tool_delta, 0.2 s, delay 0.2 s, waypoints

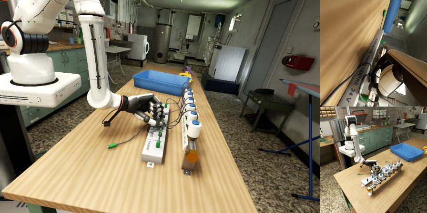R 62 362 614, 88 37 -29, 32 -2 95, 0, tips 23 53 154, 26 81 157, 9 65 89, -15 61 79, -31 60 71. Base. Camera 421, 5 42 91, 99 -12 0

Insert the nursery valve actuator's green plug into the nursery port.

R506499502500500500501t505528483i506474483m500500500r500501499l500501500 B500500500
